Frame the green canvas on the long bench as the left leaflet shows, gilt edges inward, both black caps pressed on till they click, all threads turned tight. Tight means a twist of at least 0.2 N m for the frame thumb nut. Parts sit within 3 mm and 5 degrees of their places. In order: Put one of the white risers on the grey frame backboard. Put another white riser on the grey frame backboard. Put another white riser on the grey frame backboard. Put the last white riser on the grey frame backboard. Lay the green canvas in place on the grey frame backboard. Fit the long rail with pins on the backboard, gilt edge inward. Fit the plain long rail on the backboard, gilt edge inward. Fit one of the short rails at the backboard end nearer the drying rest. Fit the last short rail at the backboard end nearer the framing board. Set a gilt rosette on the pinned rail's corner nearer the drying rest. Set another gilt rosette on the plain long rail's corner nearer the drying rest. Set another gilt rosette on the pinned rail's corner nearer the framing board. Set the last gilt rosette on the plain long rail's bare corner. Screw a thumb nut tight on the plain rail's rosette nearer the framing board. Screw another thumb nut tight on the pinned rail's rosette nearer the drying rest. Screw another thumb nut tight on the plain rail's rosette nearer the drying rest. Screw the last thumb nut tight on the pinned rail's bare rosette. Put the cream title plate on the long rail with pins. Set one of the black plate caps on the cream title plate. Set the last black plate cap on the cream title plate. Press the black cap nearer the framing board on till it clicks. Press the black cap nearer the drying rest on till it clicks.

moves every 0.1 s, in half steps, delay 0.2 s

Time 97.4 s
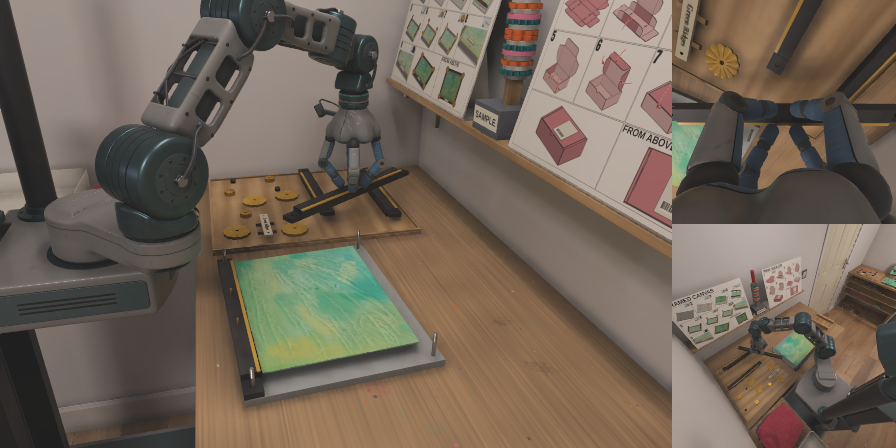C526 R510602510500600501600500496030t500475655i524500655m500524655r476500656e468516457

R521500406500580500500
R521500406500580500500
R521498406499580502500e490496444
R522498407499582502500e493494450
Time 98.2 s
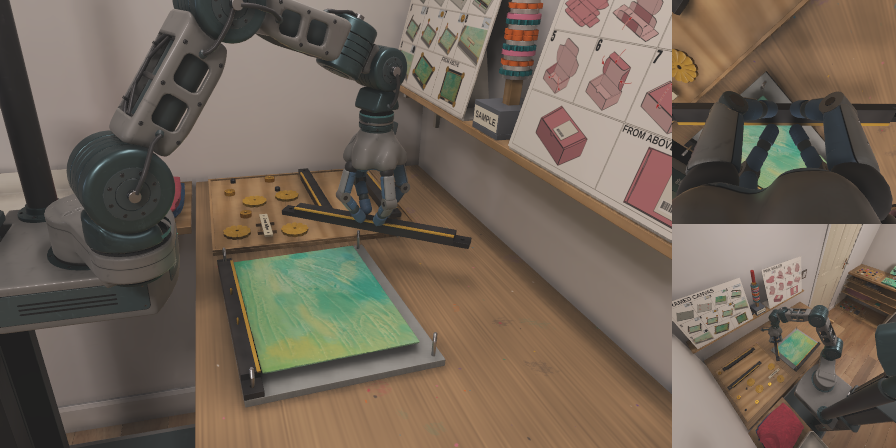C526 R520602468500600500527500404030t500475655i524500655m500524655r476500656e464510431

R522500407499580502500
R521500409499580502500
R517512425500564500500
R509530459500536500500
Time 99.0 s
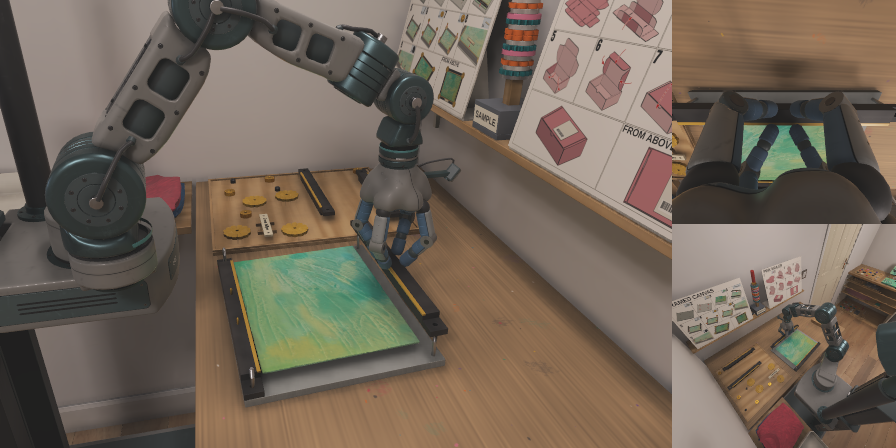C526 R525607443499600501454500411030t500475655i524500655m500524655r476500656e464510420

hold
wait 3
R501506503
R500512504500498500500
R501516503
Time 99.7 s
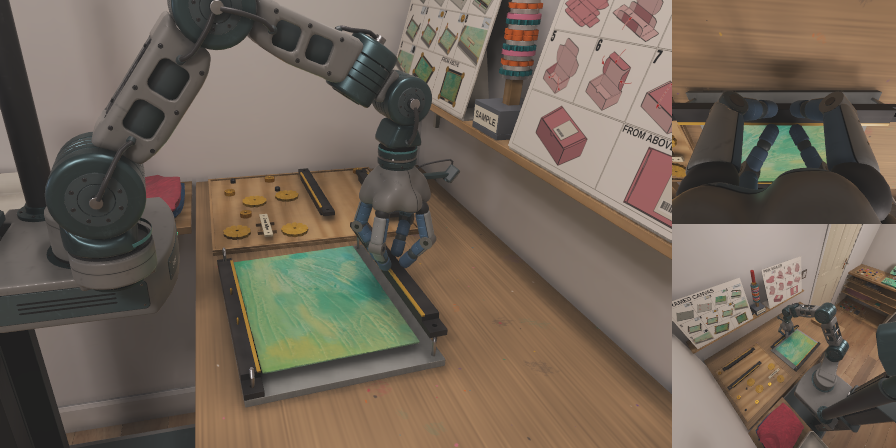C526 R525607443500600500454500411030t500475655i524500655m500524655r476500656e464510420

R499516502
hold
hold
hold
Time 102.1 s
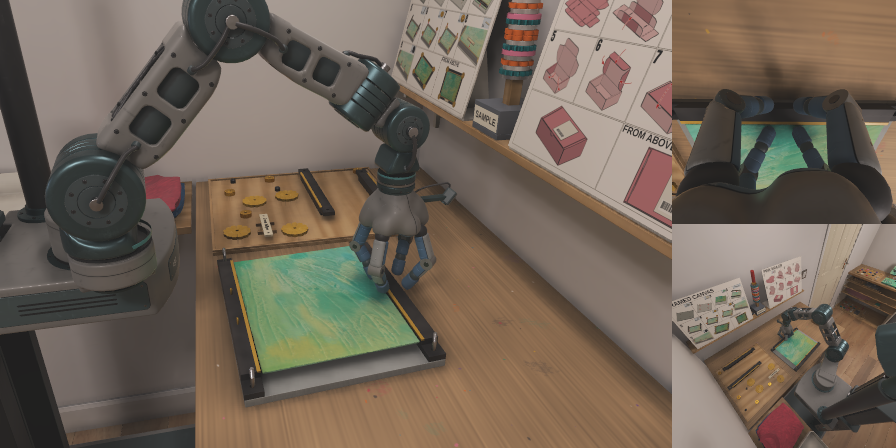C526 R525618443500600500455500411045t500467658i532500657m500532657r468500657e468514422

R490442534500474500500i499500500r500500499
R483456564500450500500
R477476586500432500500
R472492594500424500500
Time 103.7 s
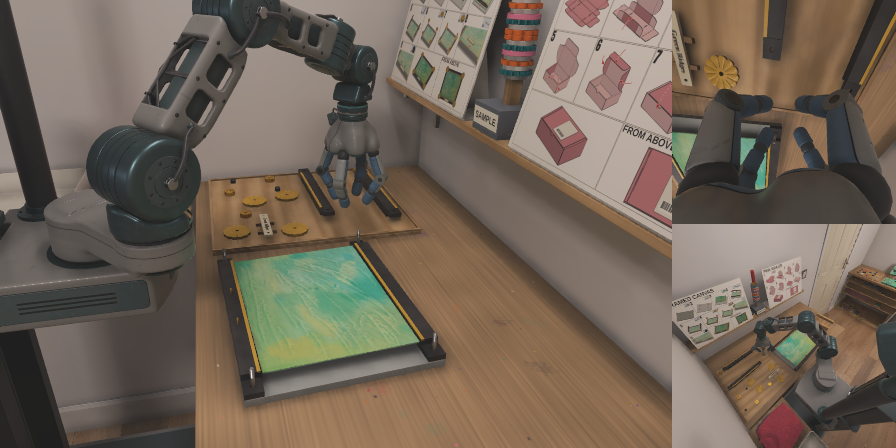C526 R508606509500600500597500478048t500467658i533500658m500534658r467500657e467515457

R472500599501422498500e501530567
R471500596501422498500
R471500596500422500500
R472502599502422501500
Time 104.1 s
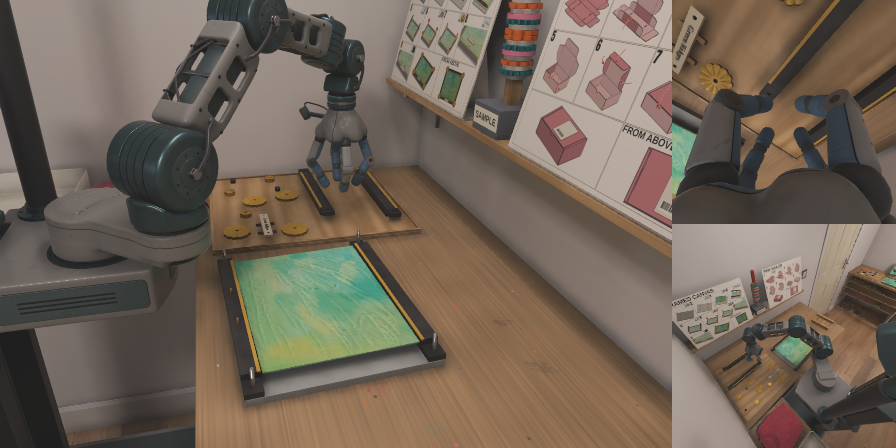C526 R503606527500600500596500528048t500467658i533500658m500534658r467500657e468519468

R473506597502424501500
R475510585501430498500
R485524556501454498500
R493534524501480498500
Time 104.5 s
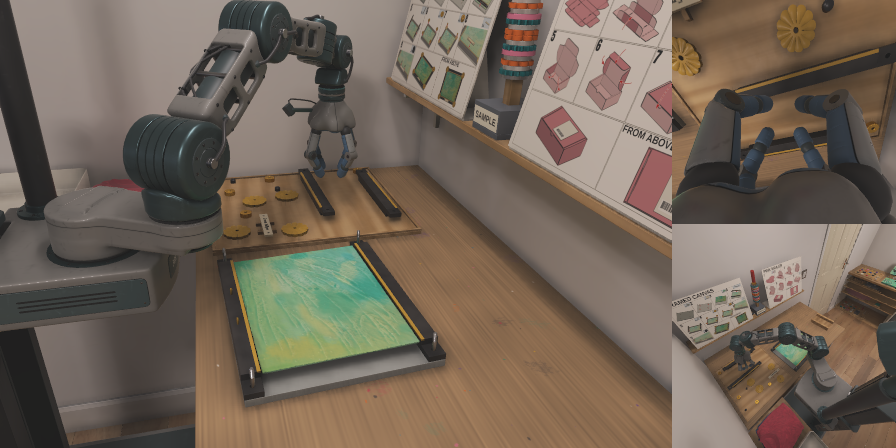C526 R496606550499600500561501579048t500467658i533500658m500534658r467500657e468527487

R501524503
hold
hold
hold
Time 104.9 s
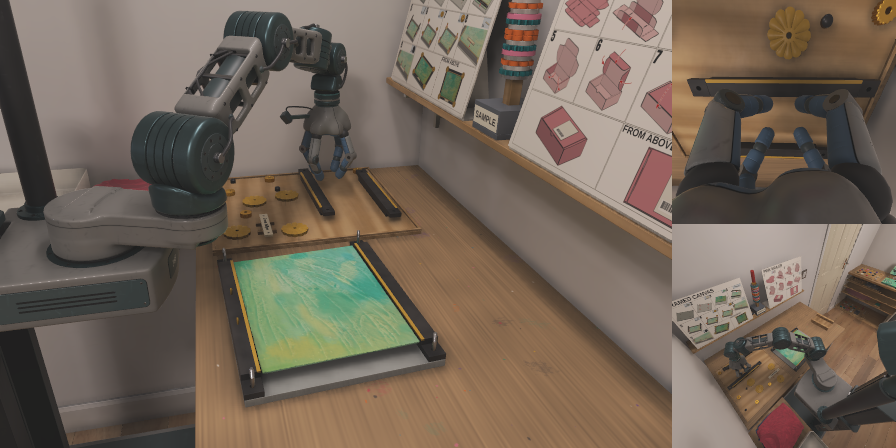C526 R495611555500600500549500587048t500467658i533500658m500534658r467500657e468529490

hold
hold
R487506495
R474514493
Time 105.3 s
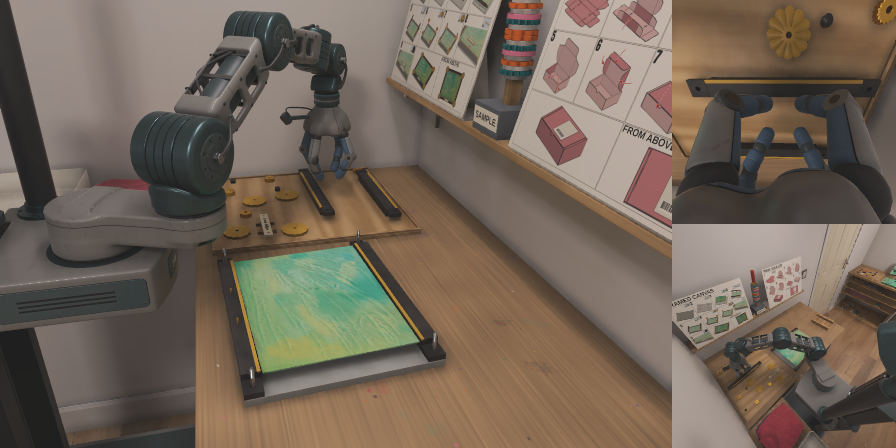C526 R495611555500600500549500587048t500467658i533500658m500534658r467500657e468529490

R468518491
R470518492499502502500
R477520492
R485522494
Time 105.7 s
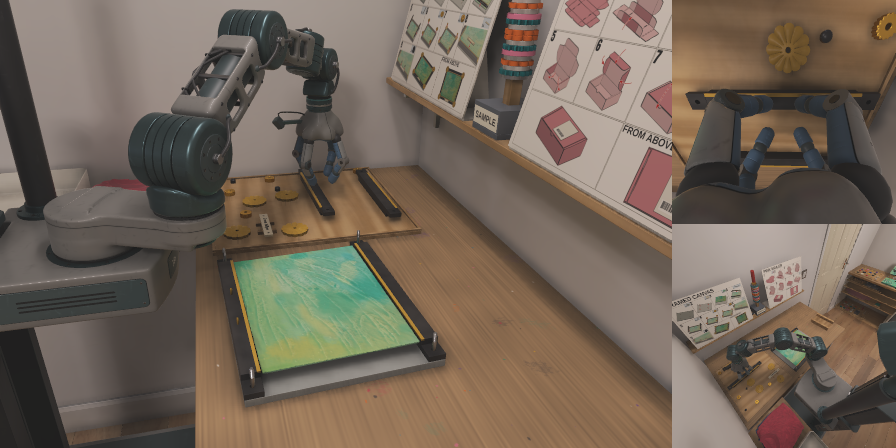C526 R489615553500600500549500587048t500467658i533500658m500534658r467500657e465528489

R492526498e498516499
R498524499
R501514498
R500504500
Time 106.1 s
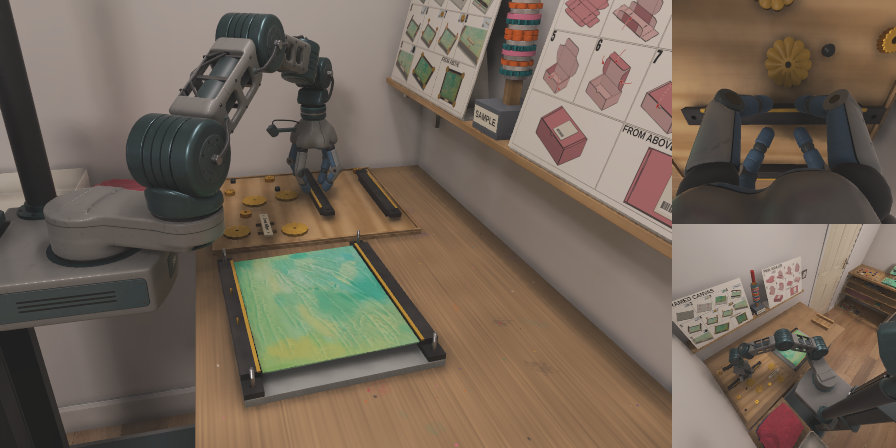C526 R487619553500600500550500587048t500467658i533500658m500534658r467500657e465530489

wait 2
Rt500506500i494500500m500494500r504500501
hold
Rt500506500i494500500m500494500r499500500
Rt500505498i492500497m500492497r508500497
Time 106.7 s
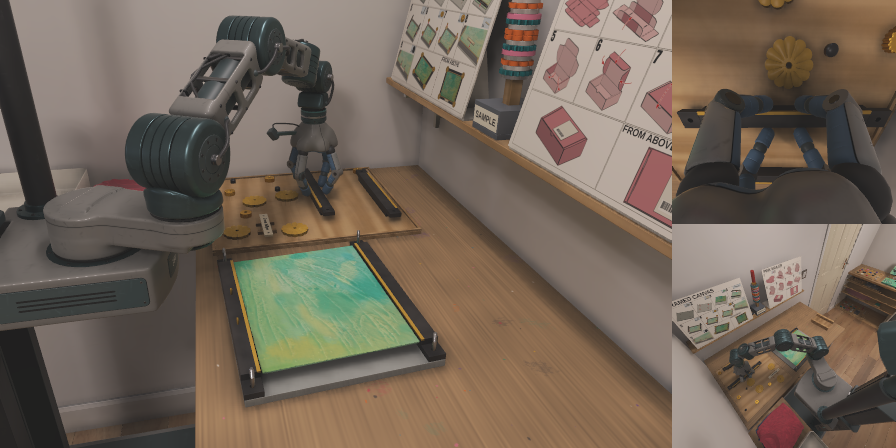C526 R487620553500600500550500587043t500470658i530500658m500532658r468500658e465531489

Rt500513493i478500489m500477489r523500489
Rt500521488i466500480m500465480r535500481
R500484500t500522488i464500478m500463478r536500480
R501460498t500518491i470500482m500470482r529500484
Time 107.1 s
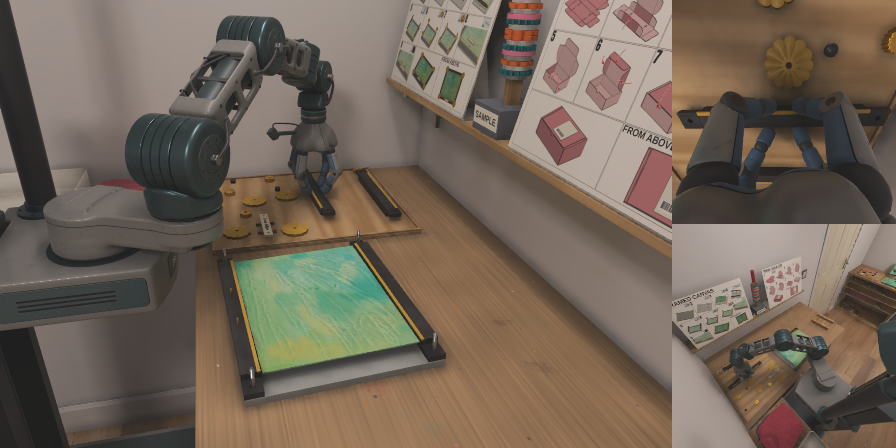C526 R487620553500600500550500587034t500475656i527500657m500528657r472500656e465530489

R501428494502502501500i469500481m500469481r530500483
R503412479500506500500t500519490
R507428451500512500500
R509458418500522500500
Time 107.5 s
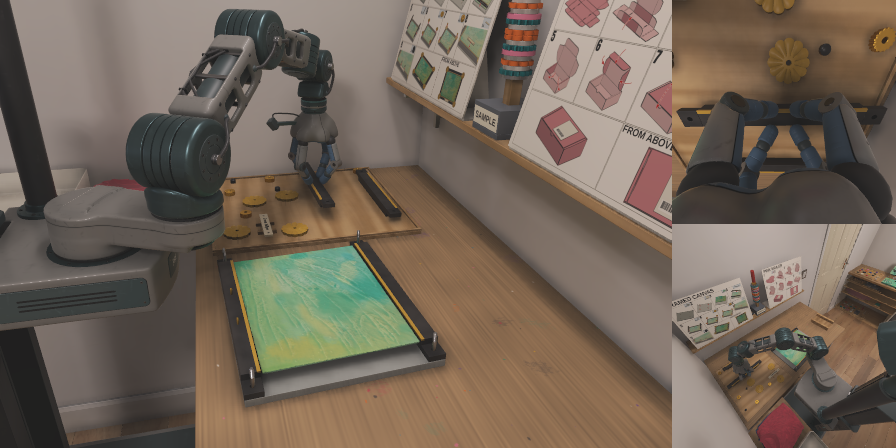C526 R488610552499600500551500586029t500476655i524500656m500525656r475500655e464524485

R514480393500528500500
R514492384499532502500e487470408
R515498387499532502500
R515500387499532502500
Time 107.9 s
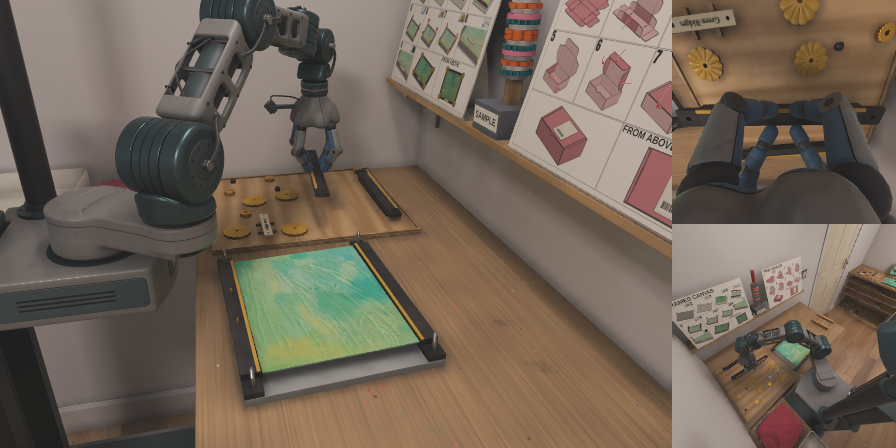C526 R490602534500600501564499577029t500477655i524500656m500525656r475500655e462516467

R515500387499530502500
R514500384497530501500
R514498384498532499500
R513498386500532500500
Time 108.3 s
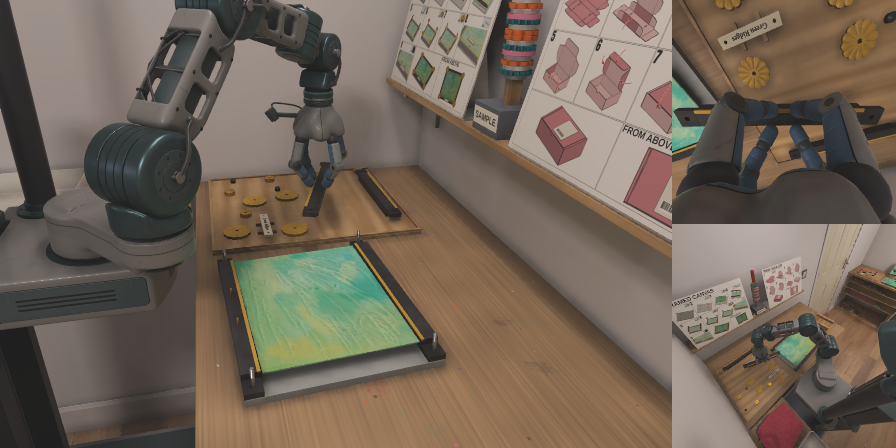C526 R493602510499600501580500560029t500477655i524500656m500525656r475500655e458510450

R515500387499532502500
R516500385499532502500e476488432
R515500387497532501500
R513498386498530499500
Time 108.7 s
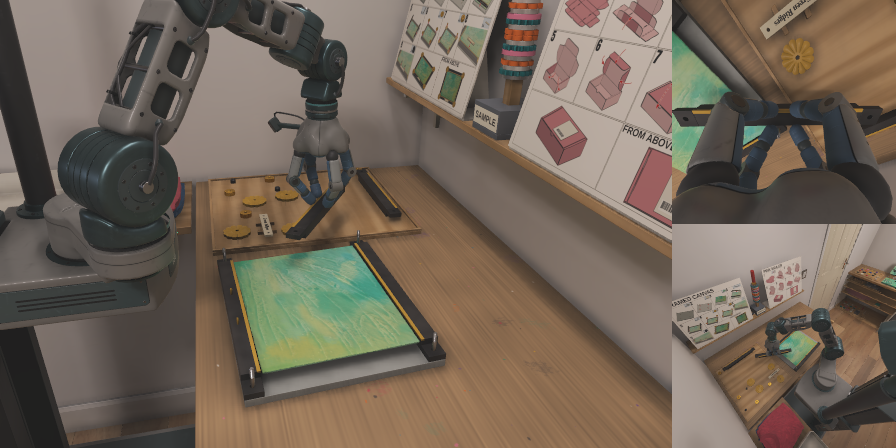C526 R495602489500600501590500543029t500477655i524500656m500525656r475500655e454506438

R515498387500530500500
R516500385499532502500
R516500385499532502500
R515500387498532499500
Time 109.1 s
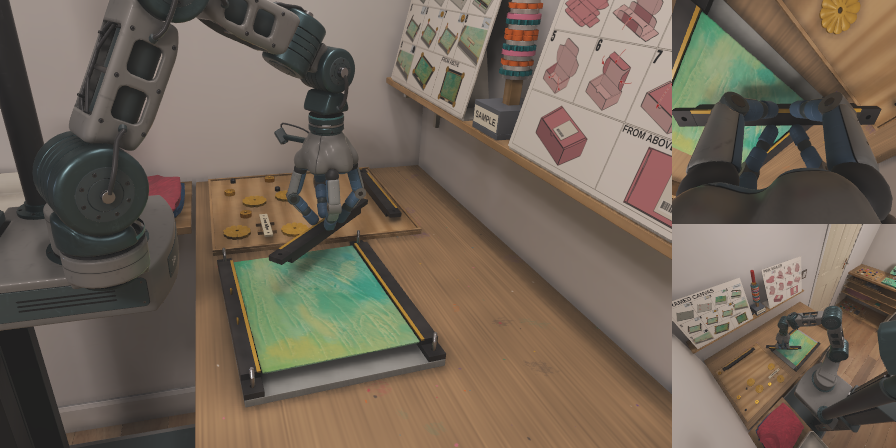C526 R498602462500600501598500518029t500477655i524500656m500525656r475500655e447502422

R513500386498532499500
R513498386499532502500
R515500387499530502500e487504458
R515500387498530499500e488508461
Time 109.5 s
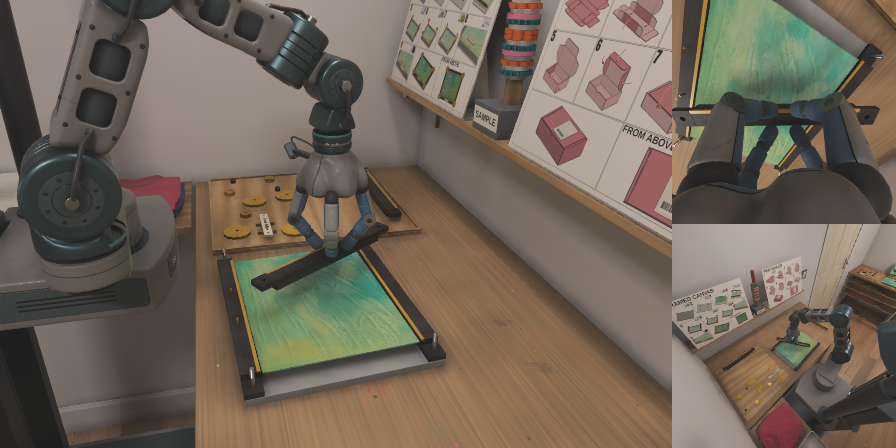C526 R501602438500600501600500495029t500477655i524500656m500525656r475500655e443501412

R513500386498532499500
R516498385500532500500
R517500388500532500500
R516502390498530499500
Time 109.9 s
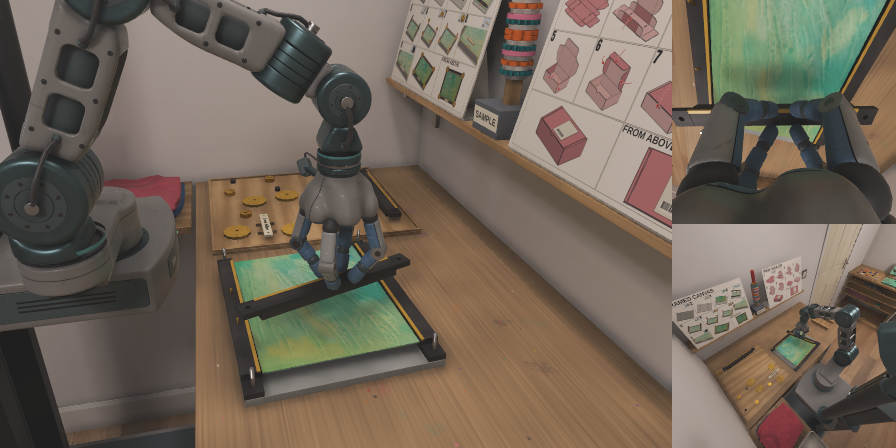C526 R504602414499600501596501472029t500477655i524500656m500525656r475500655e441502404

R510512412498524499500
R507528451498514499500
R502532485
R500518500
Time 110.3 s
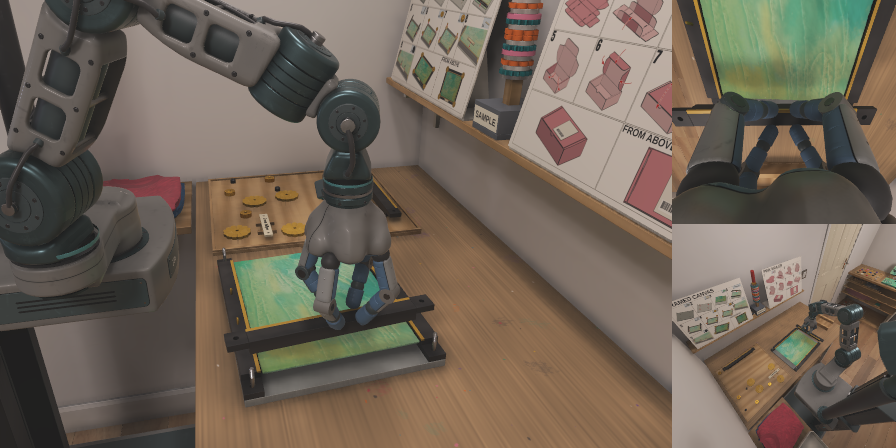C526 R506604394500600501589501454029t500477655i524500656m500525656r475500655e444504398

hold
R500498500
hold
hold
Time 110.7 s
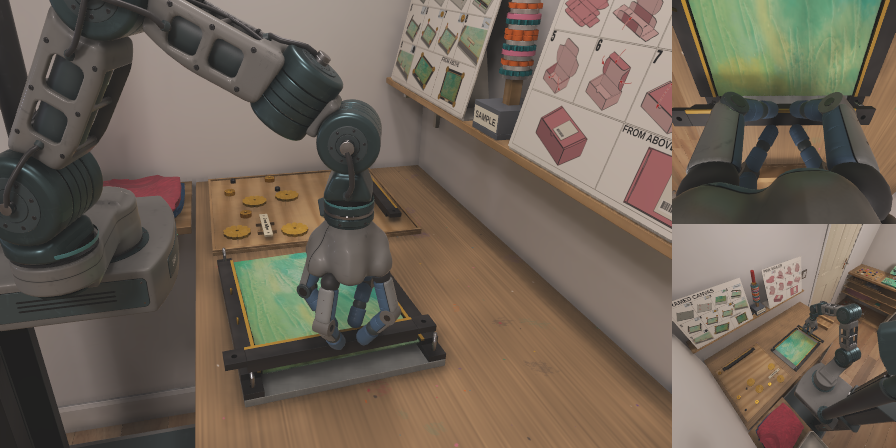C526 R506607393500600500589500454029t500477655i524500656m500525656r475500655e445505398

hold
hold
R503512504502500497500
R504526505503498495500
R503530502
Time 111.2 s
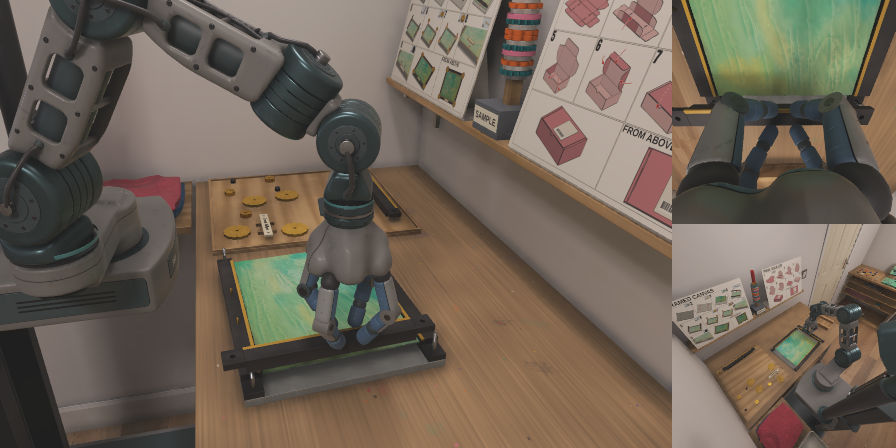C526 R507608393501600500589499454029t500477655i524500656m500525656r475500655e445505398

R502526501
R500514500501500498500t500517491i486500491m500487492r531500481
hold
hold
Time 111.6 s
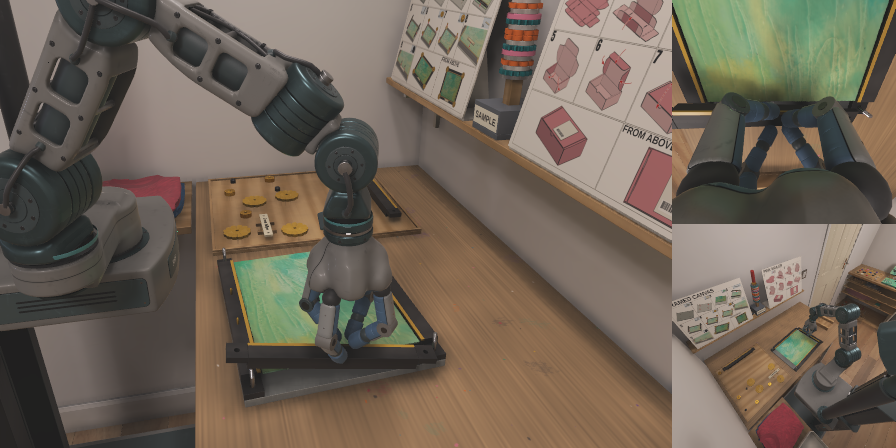C526 R507612393502600501589499455011t500479654i509500648m500509648r473500656e447506398

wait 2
R502504501
R503502499
R502502501
R500502504
R497502505
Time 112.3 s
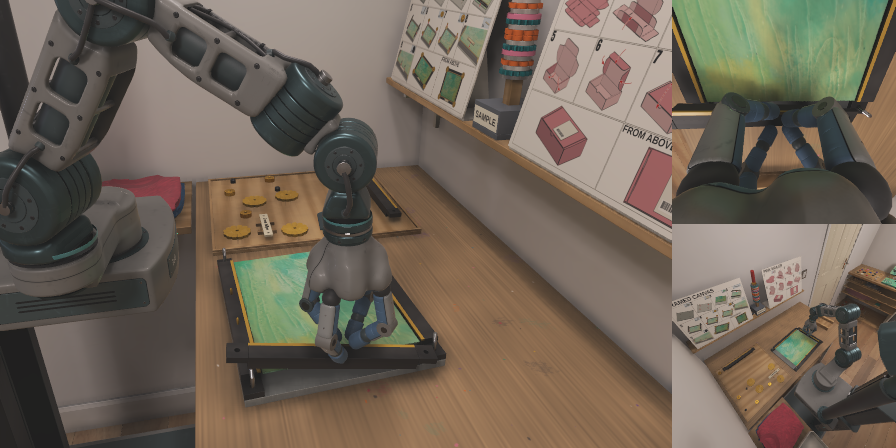C526 R507612393503600501589498455012t500479654i509500649m500510649r473500656e447506397

R495502504
R496502500
R495502497500500500500e490506497
R496502495
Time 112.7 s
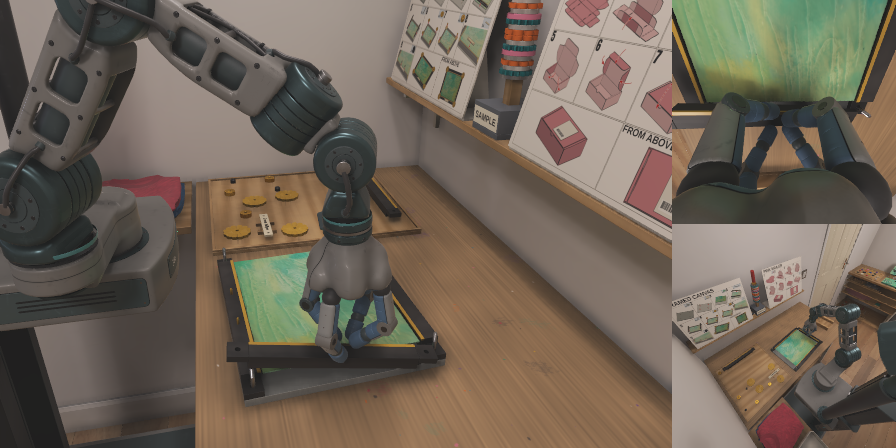C526 R507612394503600501589498455011t500479654i509500649m500510649r473500656e446506398

R498502495
hold
R505502498
R504502500
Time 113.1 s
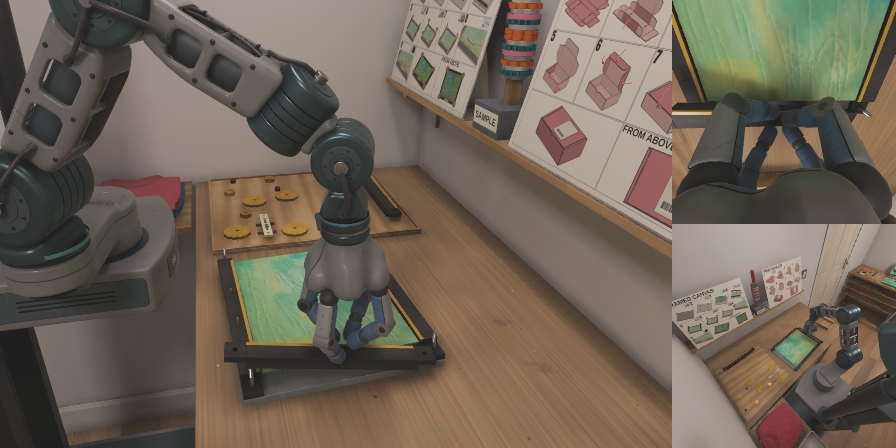C526 R507612393503600501589498455011t500479654i509500649m500510649r473500656e445507397

R505502503
R501502503
R498502503
hold
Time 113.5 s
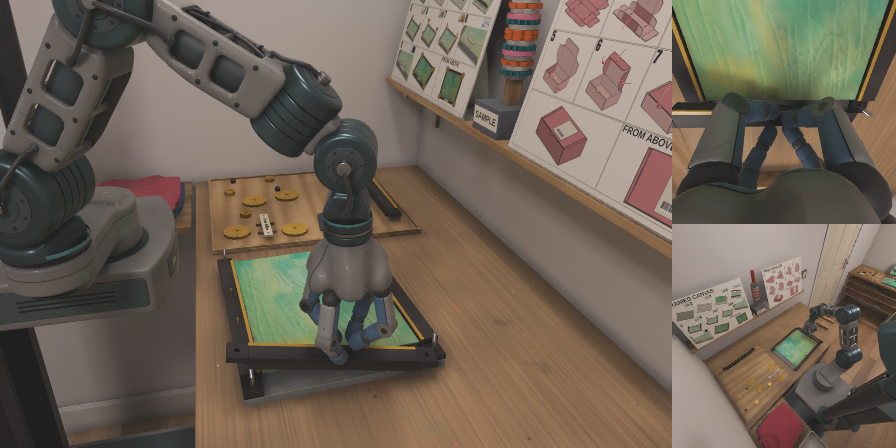C526 R507613393503600501589498455011t500479654i509500649m500510649r473500656e446507397

hold
hold
hold
hold
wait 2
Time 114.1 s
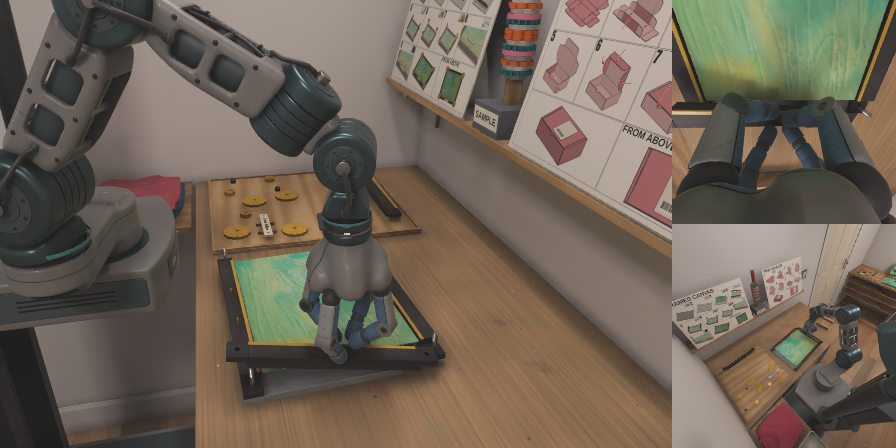C526 R507613393503600501589498455011t500479654i509500649m500510649r473500656e446507397

R500494500
R500486500
R500480500
R497482501
R500488500
Rt500506497r535500479
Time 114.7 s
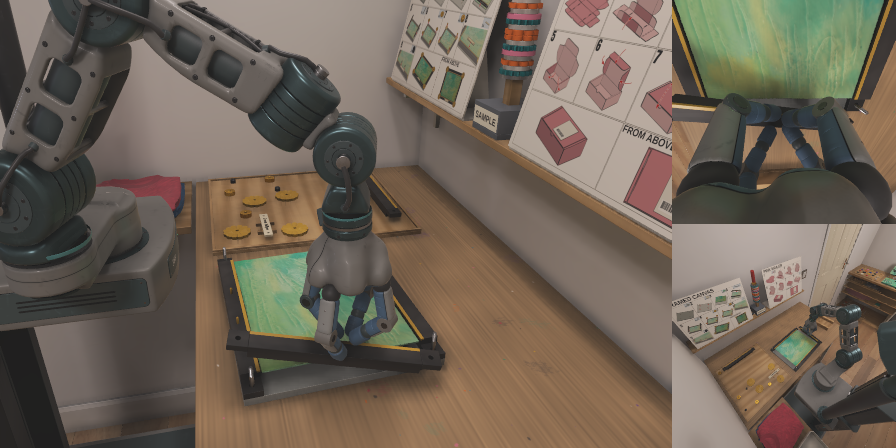C526 R507610393503600501589498455005t500486650i509500649m500510649r471500657e444506398

hold
hold
hold
hold
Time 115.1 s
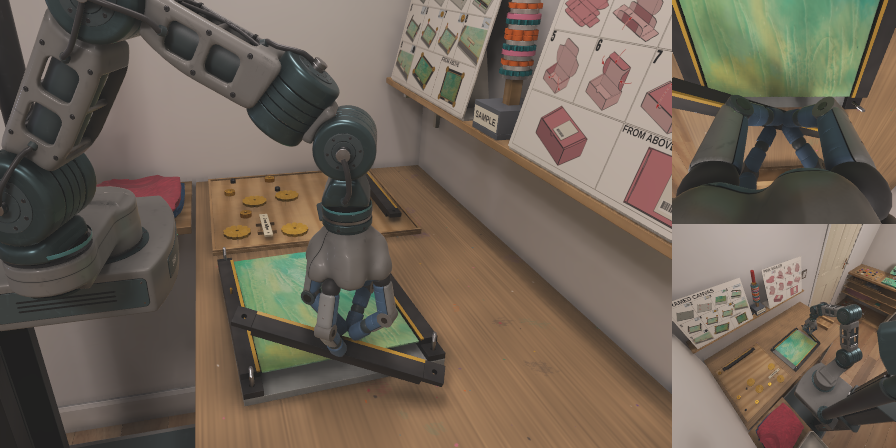C526 R507609393503600501589498455003t500488649i509500649m500510649r470500657e444506398

hold
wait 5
R503500490497492498500
R506498481493484496500
R507498476494478494500
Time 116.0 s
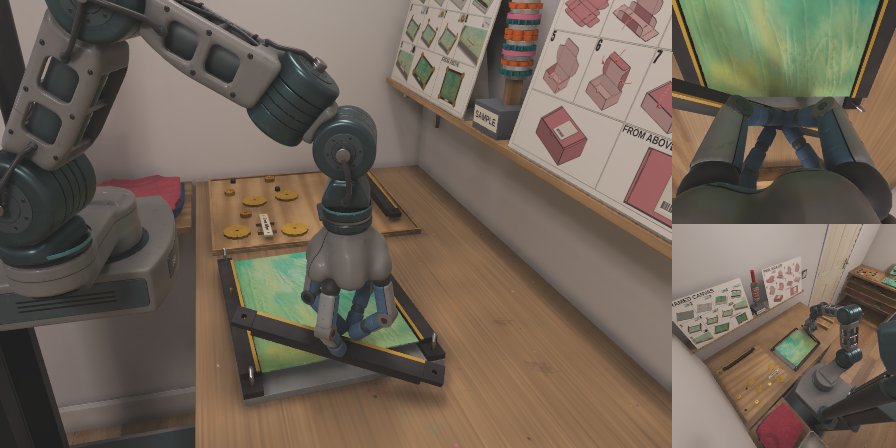C526 R507609393503600501589498455003t500488649i509500649m500510649r470500657e444506398

R507498476494478494500
R507498474491480495500
R509498475490480494500
R507502479491480492500
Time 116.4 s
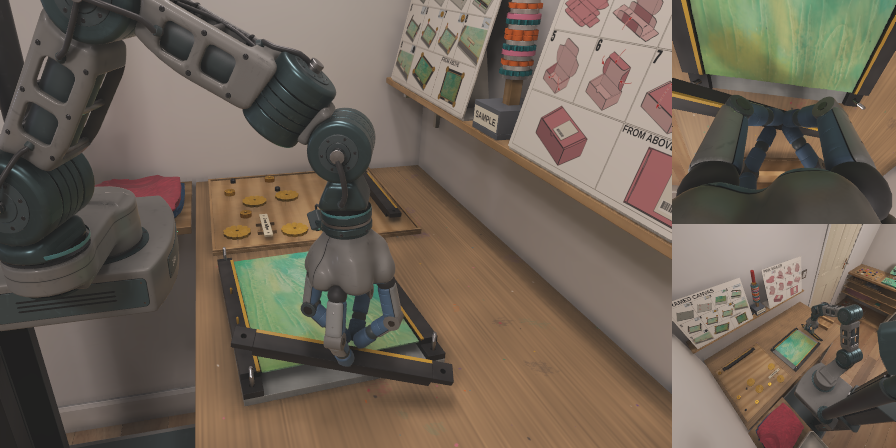C526 R509609387507600496595492471003t500488649i509500649m500510649r470500657e443506397

R506506478491482492500
R505510480490482490500
R506514481488484489500
R505518482488486489500
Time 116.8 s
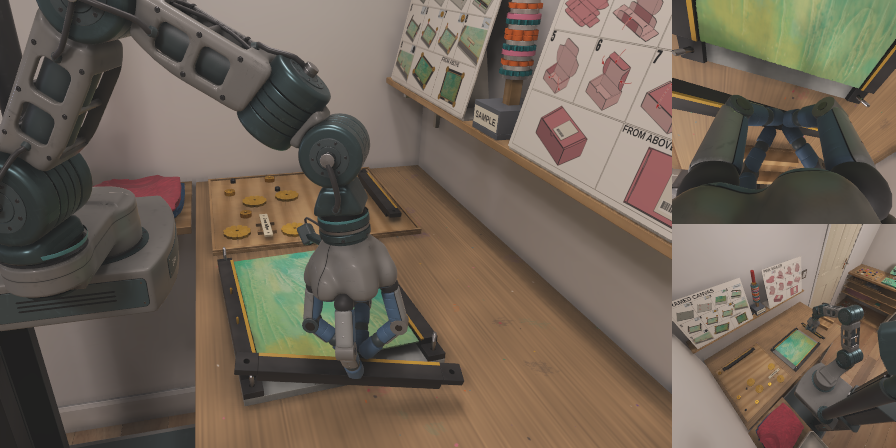C526 R511610383514599491598485485003t500488649i509500649m500510649r470500657e442506397

R505520487487488486500
R503522486487488486500
R503522486487488486500
R503522486487488486500
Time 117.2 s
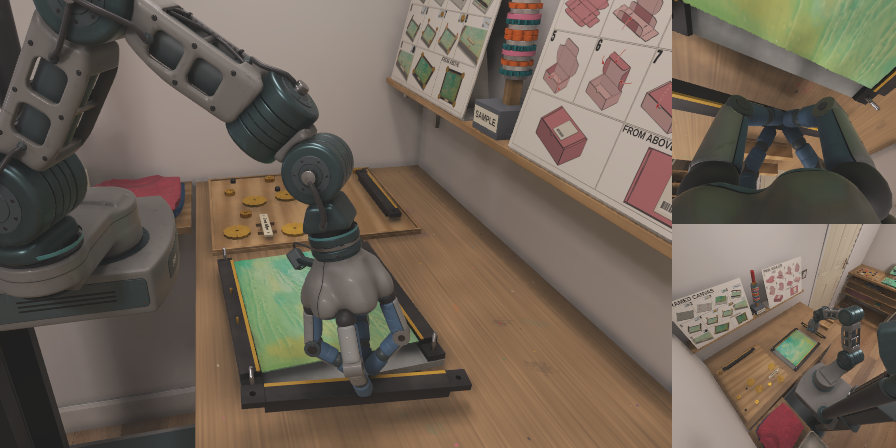C526 R512614379523596485597476495003t500488649i509500649m500510649r470500657e441506397

R504520489489490487500
R499512493493494492500
hold
R500500500
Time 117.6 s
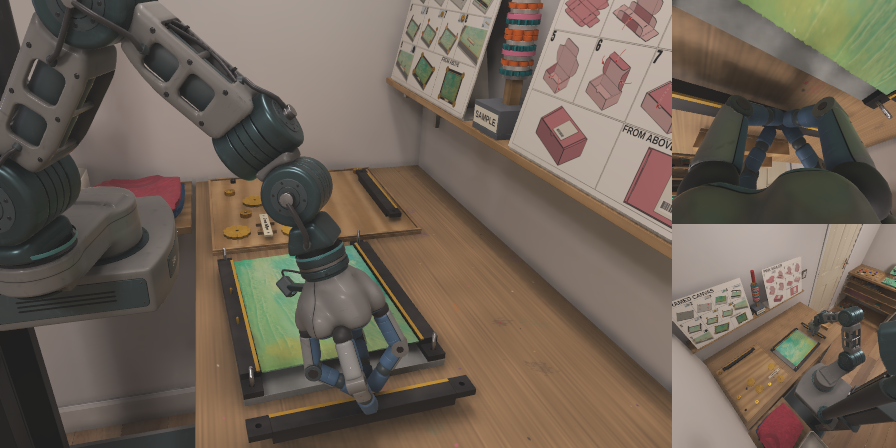C526 R513618376533592479594467505003t500488649i509500649m500510649r470500657e441507398

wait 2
R500508500
R500514500
R500518500
R500518500
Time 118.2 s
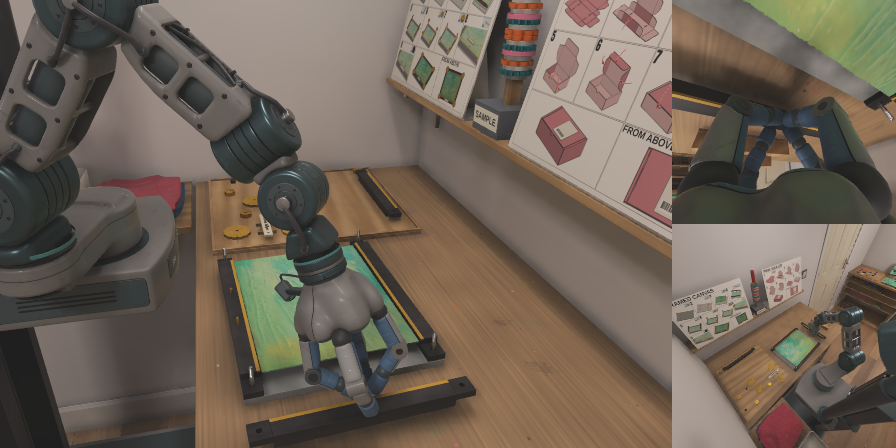C526 R513619376534592479594467506003t500488649i509500649m500510649r470500657e442508397

hold
hold
hold
R500500500t500505498r535500480
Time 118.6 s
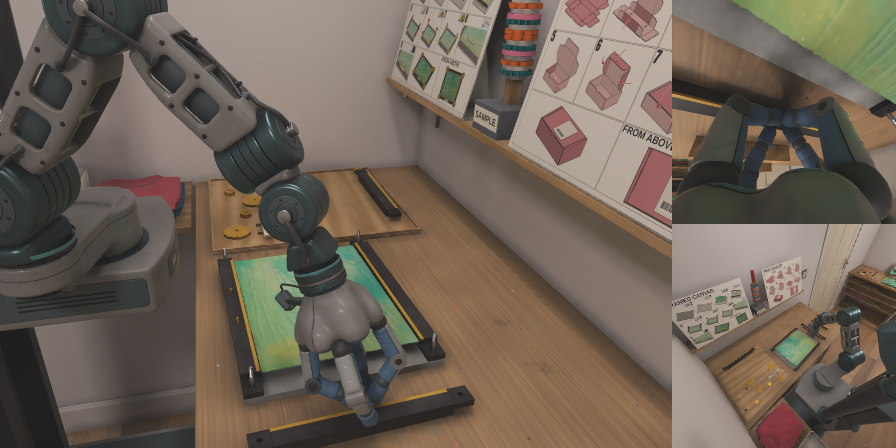C526 R513622376534592479594467506003t500488649i509500649m500510649r470500657e443509397

Rt500499501i495500497m500495497r527500486
Rt500488506i511500505m500511505r511500496
Rt500481507i522500508m500522508r498500500
Rt500480507i522500507m500521507r496500500
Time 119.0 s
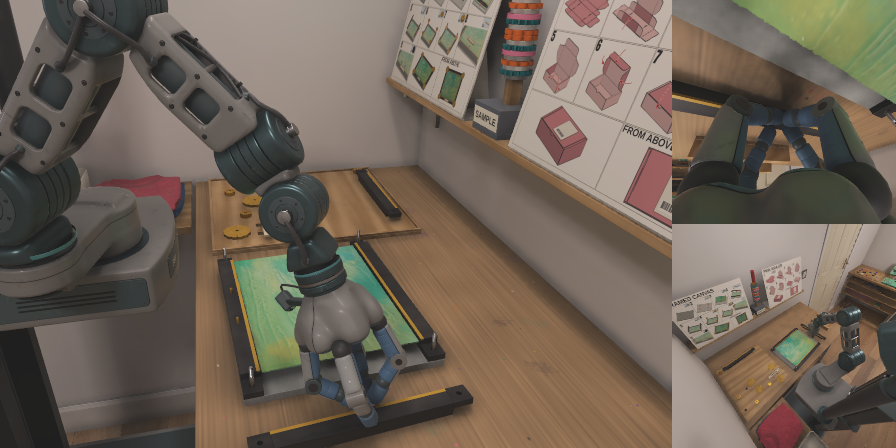C526 R513622376534592479594466506007t500485651i511500650m500512650r471500657e443509397

Rt500485504r494500500
Rt500495501m500506502r497500500
Rt500499500
R500500500t500501500
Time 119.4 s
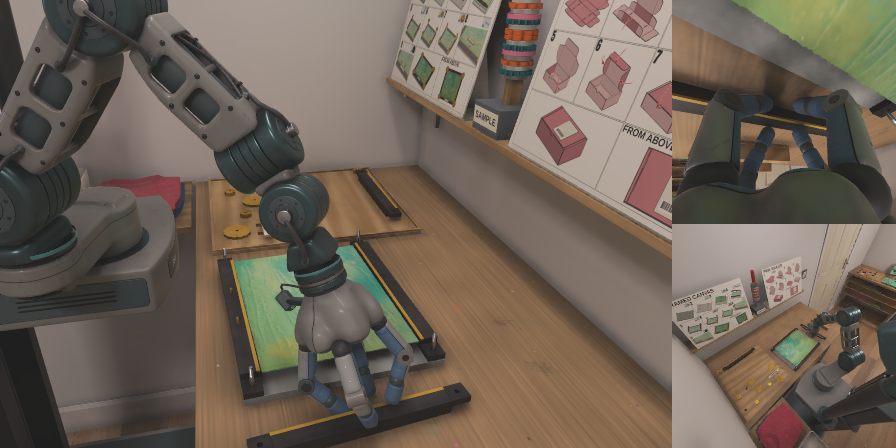C526 R513622376534592479594466506046t500466658i532500657m500531657r467500657e443509397

R500488500
R500474500500502500500t500501500
R502470492506510506500
R504476484512518511500
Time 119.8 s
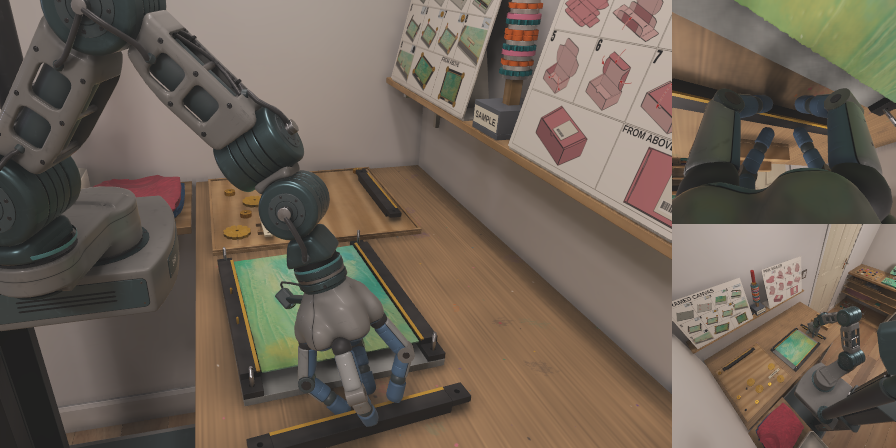C526 R513620376534592479594467506047t500466658i533500657m500533658r467500657e443508397

R507484476516526516500
R506490473518528517500
R506492473518530517500
R506494473518530517500e528520474
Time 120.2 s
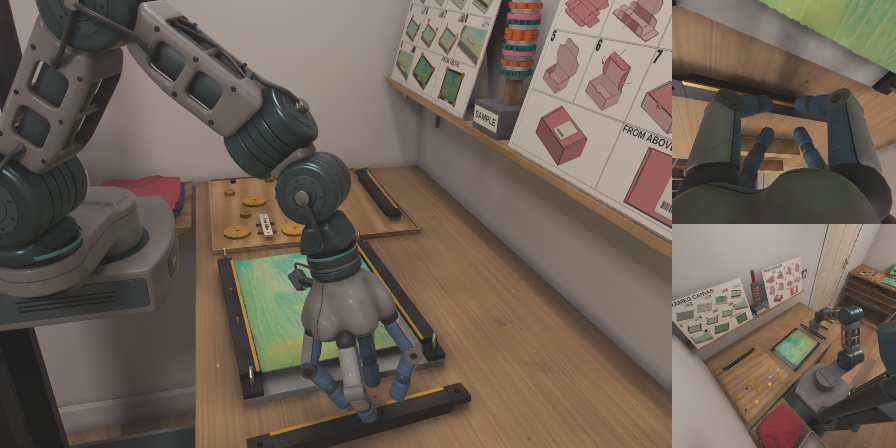C526 R513616372521596484596476486047t500467658i533500657m500533658r467500657e445508394

R506492473517530519500e531524474
R504492472518528517500
R505494475516526516500
R504496481513522514500
